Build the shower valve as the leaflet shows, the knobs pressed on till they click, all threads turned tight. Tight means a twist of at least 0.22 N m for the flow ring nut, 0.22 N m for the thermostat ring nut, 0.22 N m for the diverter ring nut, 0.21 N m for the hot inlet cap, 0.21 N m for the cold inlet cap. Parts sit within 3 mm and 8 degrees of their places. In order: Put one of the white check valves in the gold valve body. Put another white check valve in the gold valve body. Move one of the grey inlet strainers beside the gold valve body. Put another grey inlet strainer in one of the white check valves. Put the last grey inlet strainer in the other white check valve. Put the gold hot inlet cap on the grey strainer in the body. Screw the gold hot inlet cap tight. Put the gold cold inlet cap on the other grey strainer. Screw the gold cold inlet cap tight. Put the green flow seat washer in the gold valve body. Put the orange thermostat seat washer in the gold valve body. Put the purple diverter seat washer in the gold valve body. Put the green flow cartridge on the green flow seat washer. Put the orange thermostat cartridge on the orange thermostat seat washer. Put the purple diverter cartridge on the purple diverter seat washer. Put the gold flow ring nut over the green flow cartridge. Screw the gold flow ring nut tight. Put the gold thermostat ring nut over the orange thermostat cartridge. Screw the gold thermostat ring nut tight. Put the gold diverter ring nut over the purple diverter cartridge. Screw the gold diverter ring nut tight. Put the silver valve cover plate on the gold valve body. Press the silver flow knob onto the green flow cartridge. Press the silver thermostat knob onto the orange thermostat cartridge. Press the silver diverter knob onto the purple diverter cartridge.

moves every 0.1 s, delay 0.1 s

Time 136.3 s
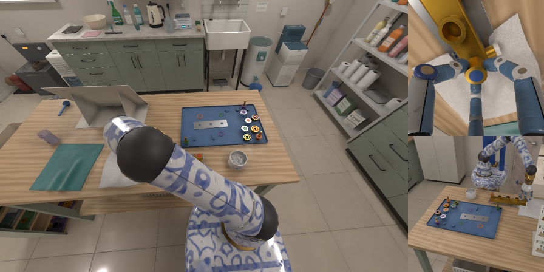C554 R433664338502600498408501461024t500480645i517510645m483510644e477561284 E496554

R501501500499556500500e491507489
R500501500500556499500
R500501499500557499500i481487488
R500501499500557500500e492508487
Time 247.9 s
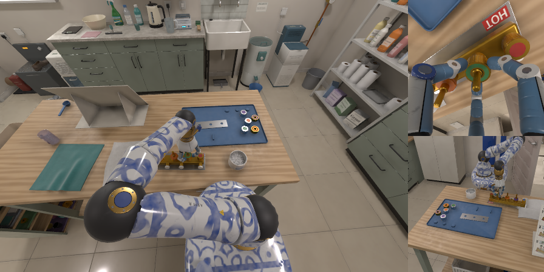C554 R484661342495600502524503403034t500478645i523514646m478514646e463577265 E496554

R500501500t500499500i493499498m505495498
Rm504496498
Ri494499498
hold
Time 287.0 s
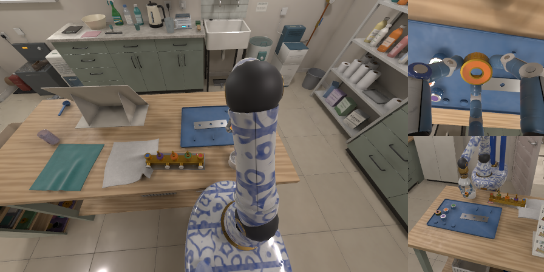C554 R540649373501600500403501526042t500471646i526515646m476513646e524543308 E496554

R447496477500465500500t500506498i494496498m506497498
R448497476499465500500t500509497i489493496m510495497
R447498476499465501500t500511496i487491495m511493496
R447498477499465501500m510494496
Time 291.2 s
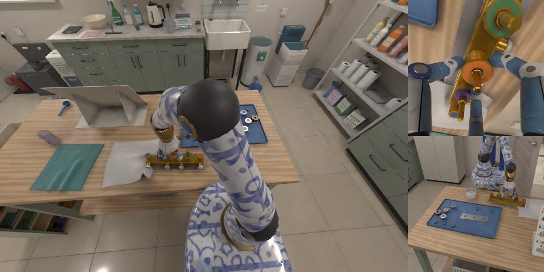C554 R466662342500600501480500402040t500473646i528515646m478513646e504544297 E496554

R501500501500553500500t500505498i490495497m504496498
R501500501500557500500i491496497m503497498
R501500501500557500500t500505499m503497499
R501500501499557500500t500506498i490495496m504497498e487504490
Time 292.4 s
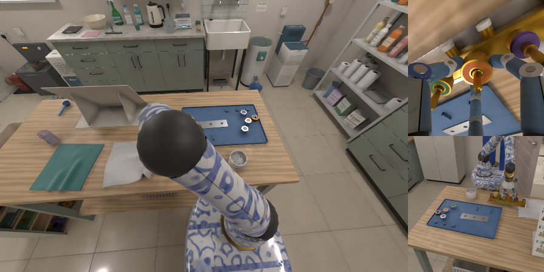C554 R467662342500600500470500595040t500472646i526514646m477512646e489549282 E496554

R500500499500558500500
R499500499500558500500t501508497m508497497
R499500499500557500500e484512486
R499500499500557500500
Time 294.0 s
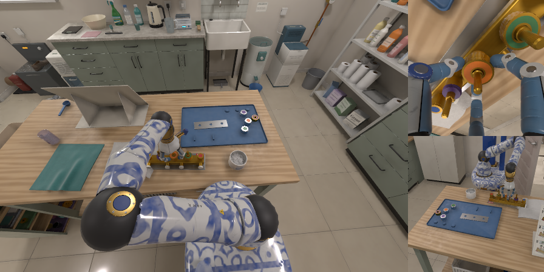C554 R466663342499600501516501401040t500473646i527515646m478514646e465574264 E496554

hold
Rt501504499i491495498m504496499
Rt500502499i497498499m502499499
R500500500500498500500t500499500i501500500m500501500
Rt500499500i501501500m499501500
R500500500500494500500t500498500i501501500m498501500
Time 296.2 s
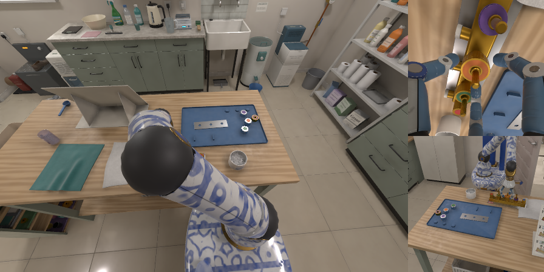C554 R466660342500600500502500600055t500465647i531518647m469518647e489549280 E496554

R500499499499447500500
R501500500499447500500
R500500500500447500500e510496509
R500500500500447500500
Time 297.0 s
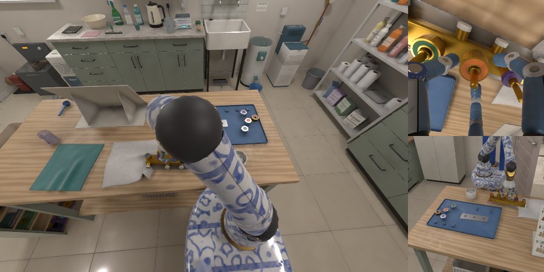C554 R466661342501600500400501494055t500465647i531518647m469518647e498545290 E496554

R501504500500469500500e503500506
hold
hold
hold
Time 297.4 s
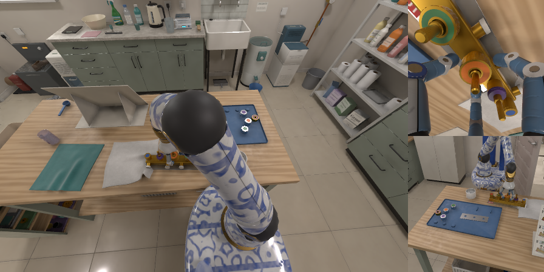C554 R466663342501600500410501457055t500465647i531518647m469518647e499545292 E496554

Rt500503500i498498500m503499500
R500500500500501500500t500505500i496497500m505497500
R500500500500502500500i496497500
R500500500500502500500t500501500i499500500m501499500
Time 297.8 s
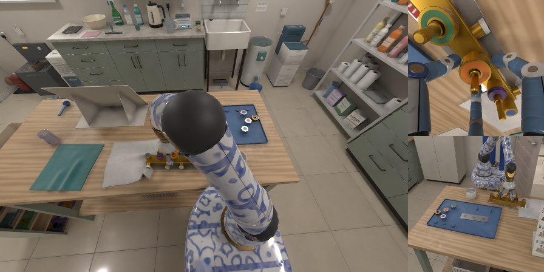C554 R466663342501600500409501459047t500468647i528516647m473516647e499545292 E496554

R500500500500502500500t500508497i489494496m510494496
R500499500500502500500t500518493i478488490m521488490
R500499500500502500500t500525489i471483483m529483483
R500499500500504500500t500522491i475486487m524486487
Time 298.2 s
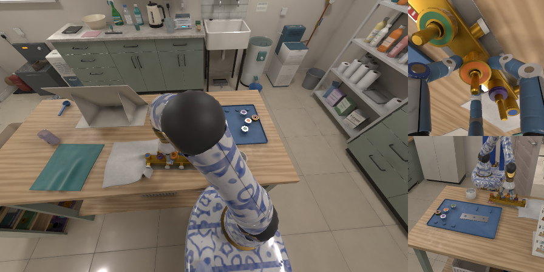C554 R466663342501600500408501462039t500471646i524513645m478513645e499545291 E496554

R500499500500514500500t500520492i477487488m522487488
R500499500500527500500t500518492i479488489m520487489
R500499499500540500500t500517493i480489490m518488490
R500499499500550500500t500516494i481490491m517488491e490503490
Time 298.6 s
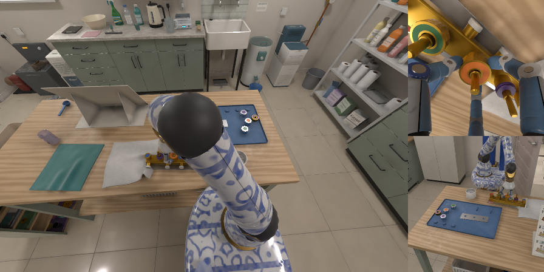C554 R466663342501600500400501491039t500471646i524513645m478513645e498546291 E496554

R500499499500555500500i482490491m517489491
R499499499500555500500
R499499499500555500500e487506488
R499499499500556500500
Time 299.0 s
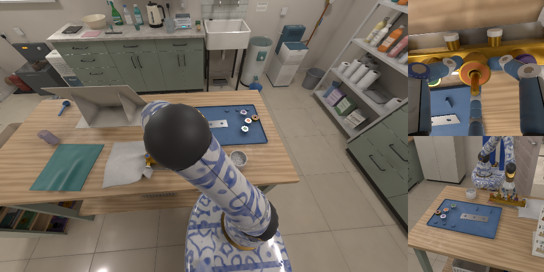C554 R466663342501600500426501568039t500471646i523514645m476513645e493547286 E496554

R499499499500556500500i483488491m520488490
R499499499500555500500e486508487
R499499499500555500500
R499499499500555500500
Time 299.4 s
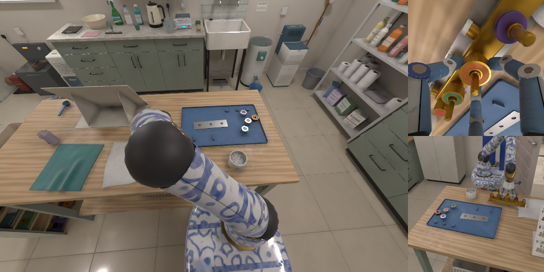C554 R466663342500600499514501599039t500471646i522514645m476514645e486551280 E496554

R499499499500555500500e485511486
R498499499501555500500
R498499499501556500500t500515494i484488492m519488491
R498499499500556500500i485487492m518488491e484514487
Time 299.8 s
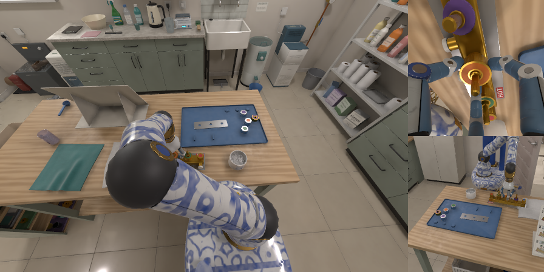C554 R467663342500600500577500563039t500472645i523515645m476514645e481555276 E496554

R498500500500555500500t500513495i485488492m517488492
R498500500500555500500t500512495m516488492
R498499500500555500500t500511496i486488493m515488493e485518487
R498500500500555500500
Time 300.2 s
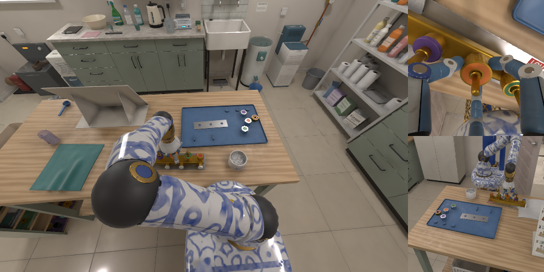C554 R466663342500600500596500472040t500472645i523515645m477515645e472564269 E496554

R498500500500556500500
R498499501500556500500e486519490
R498500501500555500500
R499500501500551500500
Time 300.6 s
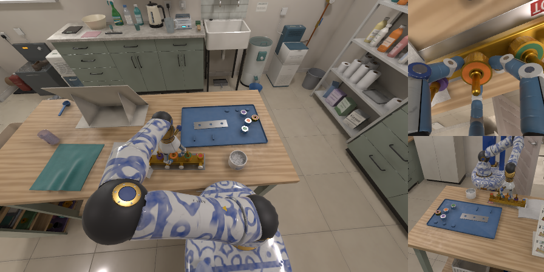C554 R466663342500600500551500414040t500472645i525514646m478515645e468570266 E496554

R499500501500532500500t500510496i485490493m512488493e493512495
Ri485491493m511488494
Ri485492494
Rt500512496i483491493m512488494
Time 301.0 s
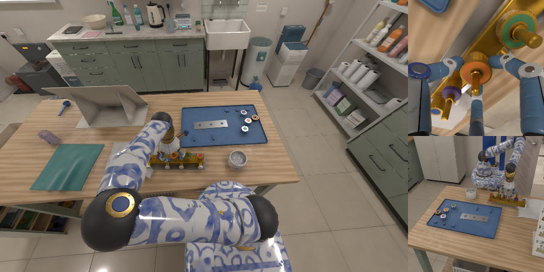C554 R466663342500600500515500401040t500472646i525514646m478515645e465575264 E496554

Rt500509497i487492495m510491495
Rt500503499i496497499m503497499
R499499501500498500500t500499500i501500500m499500500
Rt500499500i501500500m499500500
R500500501500494500500t500498500i501500500m498501500
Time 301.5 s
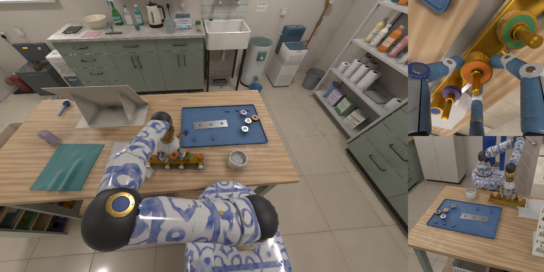C554 R466663342500600500516500401044t500470646i527516646m477516646e465575264 E496554

R500497500500475500500t500497500i501500500m498501500
R500494500500456500500t500497500i502501500m497502500
R501493500500448501500i502500499m498501500e513481505
R501494500500446500500
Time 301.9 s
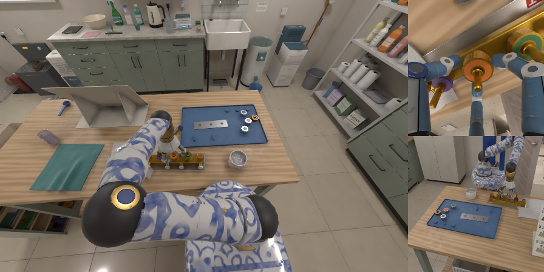C554 R466661342500600500559500419048t500467646i529517646m474517646e468570265 E496554

R500496500500446500500t500498500i501501500m497501500
R500498500500447500500m496501501
R500499500500447500500t500498501i501501501
R500499500500447500500e513485510
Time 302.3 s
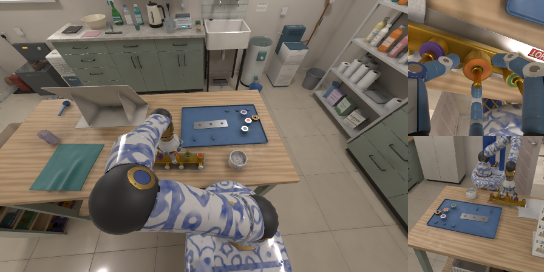C554 R466660342500600500600500499053t500465646i530517646m471518646e476560270 E496554

R500500500500447500500
R501500500500446500500m499500500
R501499500500446501500e515487511
R500499500500447501500
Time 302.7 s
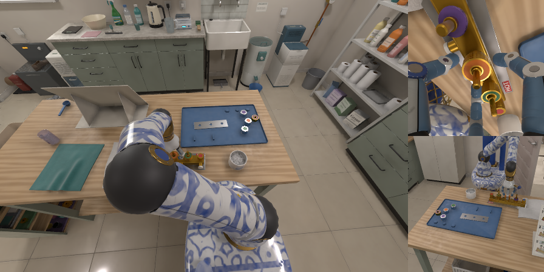C554 R466660342500600499568501574055t500465647i531517647m470518647e482554275 E496554

R500500500500447500500
R500500500500447500500
R500499500500447500500
R500499500500447500500e512493510
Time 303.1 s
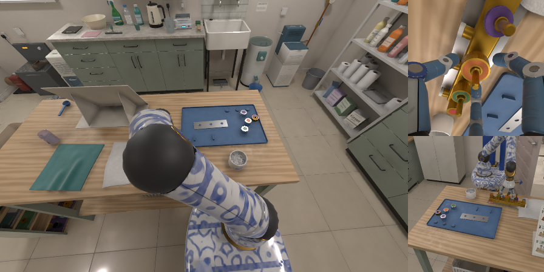C554 R466660342500600500502500600055t500465647i531517647m469518647e487550279 E496554

R500500500500447500500
R500500500500447500500
R500499500500446500500
R500500500500446500500e510496509
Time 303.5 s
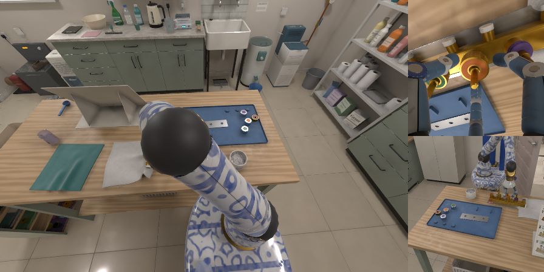C554 R466660342500600500428500569055t500465647i531517647m469518647e493547284 E496554

R500503500500447500500
R501505499500447500500
R501506500500447500500
R500506500500451500500e504500509
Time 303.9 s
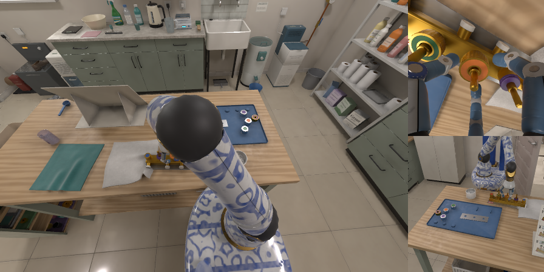C554 R466662342500600500401501483055t500465647i531517647m469518647e498545290 E496554

R500503500500470500500
R500501500500490500500
hold
hold
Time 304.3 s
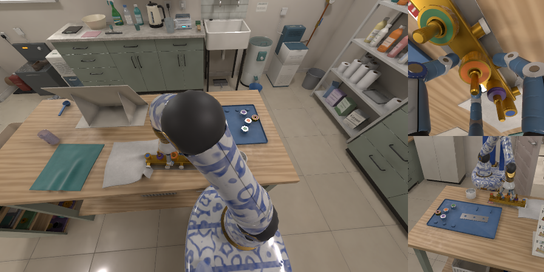C554 R466663342500600501410501457055t500465647i531517647m469518647e499545292 E496554

R500499499500501500500t500503500i497499500m502498500
R500499499500502500500t500505500i496498500m504497500
R501500500500502500500t500505500i496498500
R501500500500502500500t500501500i499499500m501500500
R500500500t500508497i490494496m510494496
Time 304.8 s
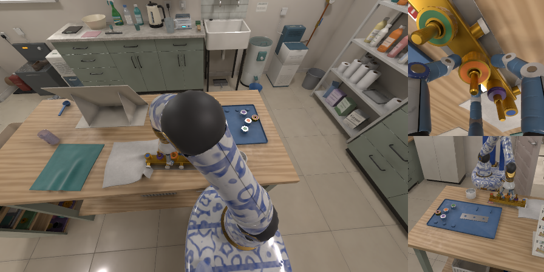C554 R466663342500600501409501459047t500469647i527516647m473515647e499545291 E496554

R500500500500502500500t500517493i479488490m521488490
Rt500524490i473484485m527484485
R500499500500504500500t500520491i477487488m521488489
R500499500500514500500t500520492i478487489
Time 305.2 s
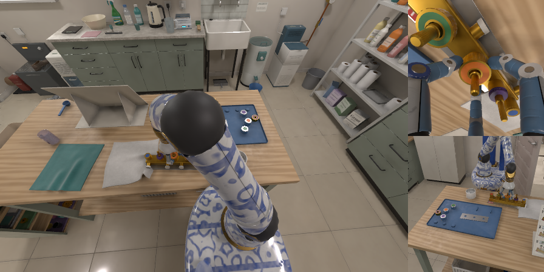C554 R466663342500600501408501461039t500471646i524514645m477513645e499545291 E496554

R500499500500527500500t500519492i479487489m519488490
R499499500500541500500t500518493
R499499499500550500500i480488490m518488491e489504490
R500499499500554500500
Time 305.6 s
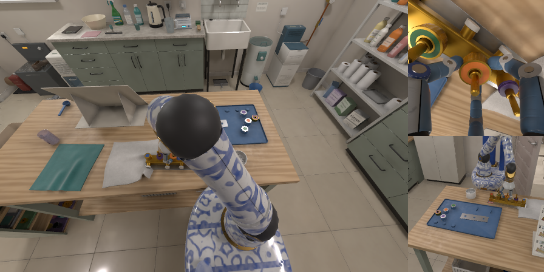C554 R466663342501600500400501501039t500471646i524513645m477513645e497546290 E496554

R500499499500555500500
R499499499500556500500t500517493i482488491m519489491e487506488
R499500499500556500500m518490491
R499499499500555500500i483488491
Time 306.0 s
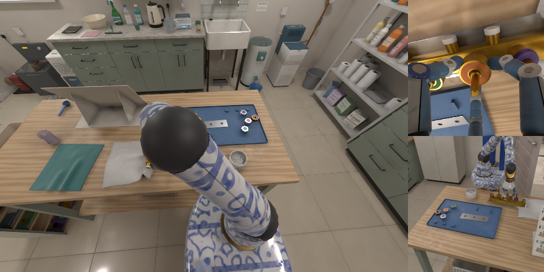C554 R466663342501600500443501582039t500471646i523514645m476513645e490549284 E496554

R499499499500555500500t500516494e485508487
R499500499500555500500
R498500499500555500500
R498499499500556500500e485512486
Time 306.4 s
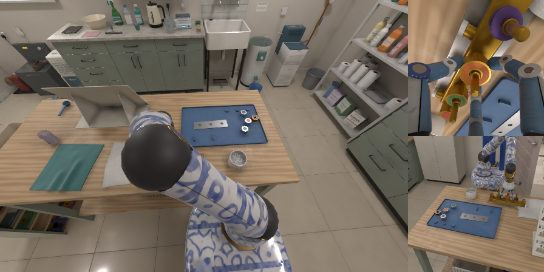C554 R467663342500600499524501597039t500472646i523514645m476514645e484553279 E496554

R498499499500556500500t500515494i485487492
R498500499501555500500t500514494m517489491e484513486
R498500500501555500500t500513495m517489492
R498499500500555501500m516489492e485516487
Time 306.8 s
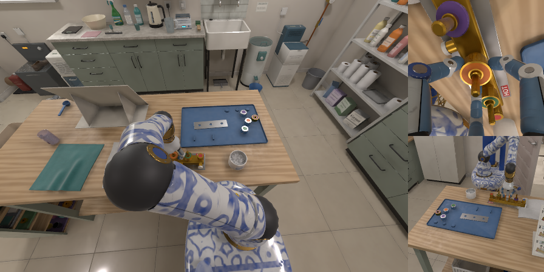C554 R466663342500600500584500554039t500472645i523515645m477515645e478557274 E496554

R498499500500555501500m516488492
R498500500500555500500
R498500501500556500500
R498500501500556500500e485520489
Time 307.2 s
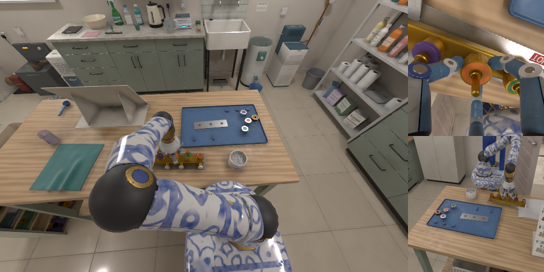C554 R466663342500600500596500473039t500472645i524515645m477515645e472564269 E496554

R498500501500555500500
R498500501500555500500m514488493
R499500501500552500500e489518493
R499500501500532500500
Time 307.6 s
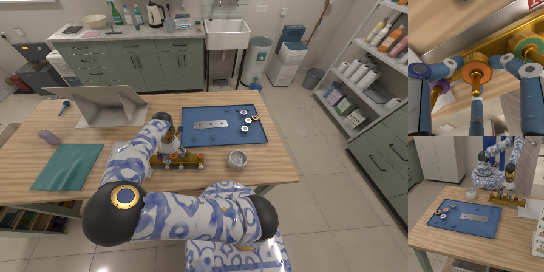C554 R466663342500600500533500406039t500472645i525514645m478515645e465574264 E496554

hold
Ri481488491
R499499501500500500500
hold
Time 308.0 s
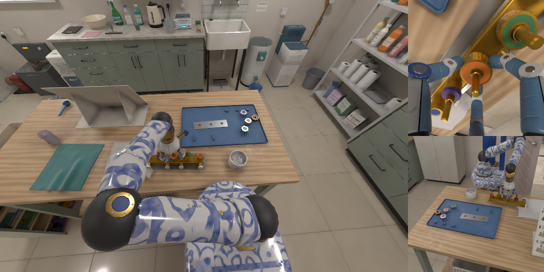C554 R466663342500600500515500401039t500472646i525514645m478515645e465575264 E496554

hold
Rt500510496i486491494m510491495
R499500501500498500500t500503499i495497499m503497499
R499500501500497500500t500499500i501500500m499500500
R500499501501494501500t500499500i501500500m499501500
